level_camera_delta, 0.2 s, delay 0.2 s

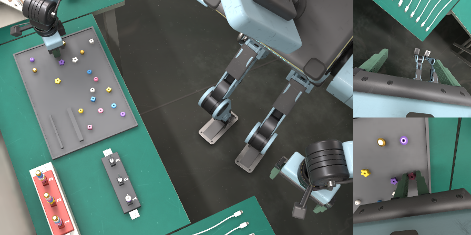R -319 1280 761, 0 100 0, -47 0 88, 20. L 314 1044 268, 0 100 0, -77 0 64, 110. Base. Camera 2099, 4 92 39, 100 -4 0

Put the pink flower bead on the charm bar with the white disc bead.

R499499500500500500494 B500500500
